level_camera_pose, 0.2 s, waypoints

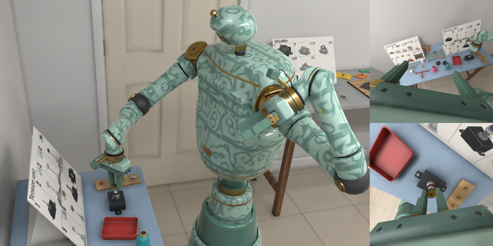R -208 983 1212, 0 100 1, -86 0 51, 21. L 175 535 892, -80 58 -17, 7 36 93, 110. Base. Camera 1075, 2 50 86, 100 -5 0
R448746553500600501414500551021 L544634473420558483507536593110 B500500500

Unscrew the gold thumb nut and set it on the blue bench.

R448746553500600500400500505016
